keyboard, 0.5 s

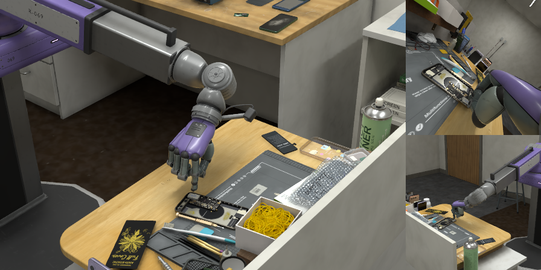R -42 841 1137, -12 97 -23, -44 -26 -86, 0, tips 23 46 82, 18 51 120, 6 38 89, -9 34 84, -20 33 74. Camera 872, -1 53 85, 100 3 0

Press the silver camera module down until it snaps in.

> f17 thumb -1 -1 -1 index 0 0 -1 ring 1 -1 -3 little 1 0 -2
